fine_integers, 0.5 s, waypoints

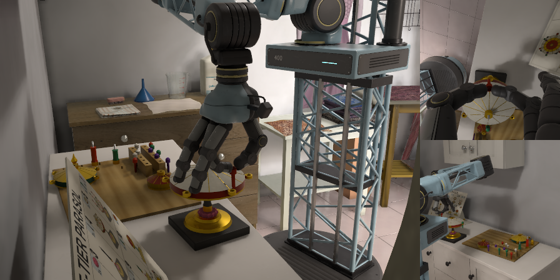R 699 316 980, 0 0 -100, 100 -9 0, 7, tips 0 -17 158, 30 106 170, 0 13 160, -30 105 171. Base. Camera 1204 899 1283, -58 -76 -30, -79 61 -2
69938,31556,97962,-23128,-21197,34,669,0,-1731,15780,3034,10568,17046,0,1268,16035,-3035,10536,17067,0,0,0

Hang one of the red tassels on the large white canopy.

70269,31462,97466,-23124,-21193,7,0,0,-1488,15667,3034,10533,17067,0,948,15876,-3034,10503,17086,-1,0,1
